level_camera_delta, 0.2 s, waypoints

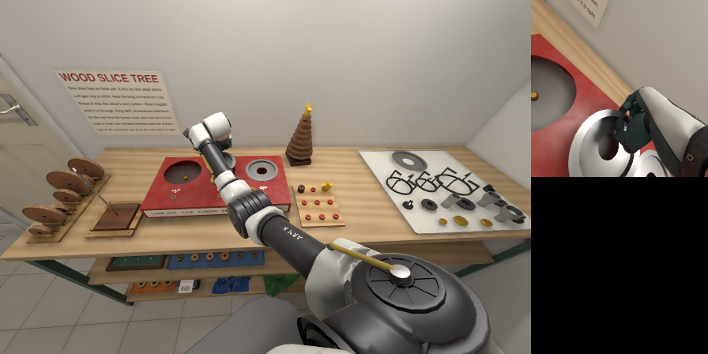R -176 498 624, 2 100 -3, -22 4 97, 0, tips 18 40 104, 19 52 108, 7 45 62, -10 43 56, -22 42 51. Base. Head -36 41. Camera 611, 3 70 71, 100 -4 0

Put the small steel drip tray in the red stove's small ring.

R503531503503500501500t502514493i504481484m500500500r500500500l500500500 B500500500
